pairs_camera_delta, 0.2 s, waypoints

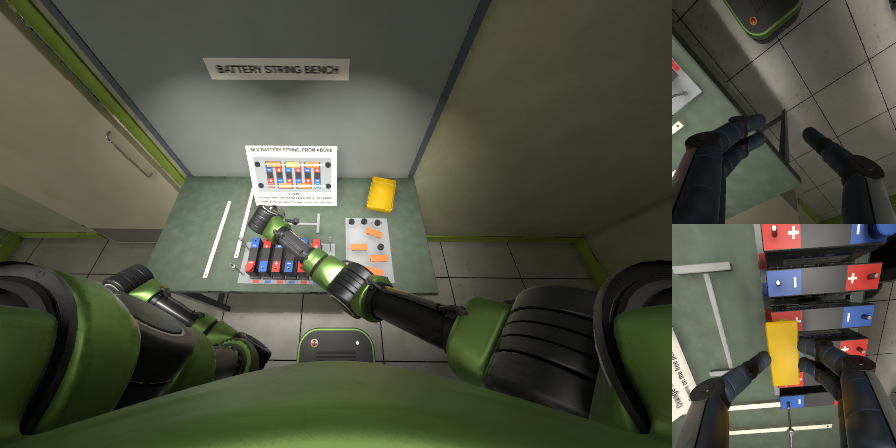R -216 45 911, 1 52 85, 1 85 -52, 27, tips 0 -22 145, 12 22 146, -12 21 146. L -559 305 726, 0 49 87, -64 67 -38, 40, tips 0 29 146, 12 -28 147, -12 -28 147. Base. Head 0 60. Camera 1834, 0 -50 -87

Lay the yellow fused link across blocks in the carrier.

R: position x=-1 y=+7 z=+12 rotation rx=+0.2 ry=-0.3 rz=+0.1 grip=-15 thumb thumb_x=+0 thumb_y=+15 thumb_z=-5 index index_x=+0 index_y=-12 index_z=-4 middle middle_x=+0 middle_y=-13 middle_z=-4 | L: position x=+1 y=+0 z=+0 grip=+1 thumb thumb_x=+0 thumb_y=+0 thumb_z=+0 index index_x=+0 index_y=+0 index_z=+0 middle middle_x=+0 middle_y=+0 middle_z=+0 | base forward=+0 left=+0 turn_left=+0.0 | head pan=+0.0 tilt=-0.1
